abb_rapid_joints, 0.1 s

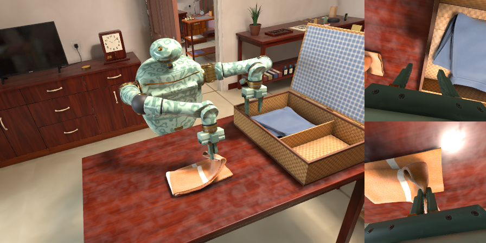R joints 120 4 -106 72 118 -90 95, 633 4 867, 27 -4 -96, 0 100 -4, 8. L joints 122 64 -86 112 140 -117 85, 507 296 956, 11 -8 -99, 8 99 -8, 60. Torso joints 171. Base. Camera 1447 -386 1596, -82 26 -51, 36 93 -10
T_ROB_R: MoveAbsJ [120.1,3.7,-106.3,72.4,118.4,-90.4,95.2], vmax, fine, tool0;
T_ROB_R: g_MoveTo 7.8;
T_ROB_L: MoveAbsJ [121.8,63.7,-86.3,112.1,140.5,-117.4,84.9], vmax, fine, tool0;
T_ROB_L: g_MoveTo 59.9;
Set_torso [171.0];
Set_base [0.0,0.0,0.0];

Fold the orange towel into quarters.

T_ROB_R: MoveAbsJ [120.1,1.6,-106.3,68.3,122.2,-93.7,94.1], vmax, fine, tool0;
T_ROB_R: g_MoveTo 4.2;
T_ROB_L: MoveAbsJ [121.7,63.8,-86.3,112.1,140.5,-117.4,84.8], vmax, fine, tool0;
Set_base [0.0,0.1,0.0];
